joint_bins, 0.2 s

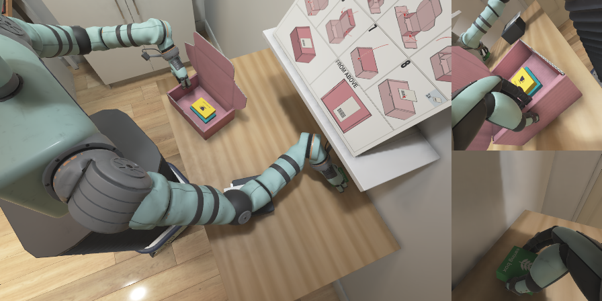R joints 34 32 0 65 11 -96 157, 571 -546 781, 53 -26 -81, -43 -90 0, 50, tips 13 7 105, 17 69 105, 3 70 105. L joints 38 40 -36 103 100 -86 -20, 430 108 799, 0 0 -100, 1 100 0, 4, tips 13 -31 104, 19 -47 105, 3 -48 105. Torso joints 229. Base. Camera 147 -422 1506, 27 27 -92, 72 -70 1

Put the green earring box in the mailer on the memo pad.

125 127 130 134 129 124 128 109 128 129 128 128 127 128 128 127 128 128 128 128 128 128 128 128 0 128 128 128 128 128 128 128 128 128 128 128 128 128
